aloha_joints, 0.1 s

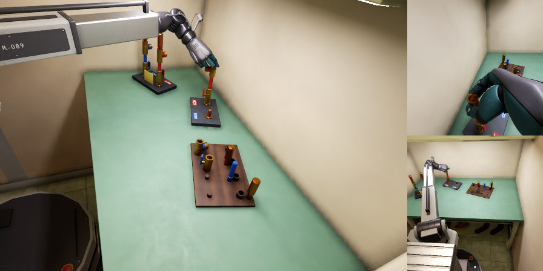R joints -19 92 262 -50 -72 132, 902 133 221, 69 3 -72, 0 -100 -4, 19, tips 15 28 122, 24 62 123, 6 63 122, -8 28 64, -17 31 56. Torso joints 634. Base. Camera 422 -683 605, 40 66 -64, 90 -41 15
[-0.325, 1.606, 0.262, -0.868, -1.248, 2.308, 0.21, 0.015, 0.028, 0.122, 0.024, 0.062, 0.123, 0.006, 0.063, 0.122, -0.008, 0.028, 0.064, -0.017, 0.031, 0.056, 0.634, 0.000, 0.000, 0.000]

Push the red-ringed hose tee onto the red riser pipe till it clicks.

[-0.325, 1.600, 0.263, -0.869, -1.245, 2.313, 0.05, 0.017, 0.043, 0.117, 0.023, 0.055, 0.121, 0.006, 0.057, 0.119, -0.008, 0.028, 0.063, -0.017, 0.031, 0.057, 0.634, 0.000, 0.000, 0.000]
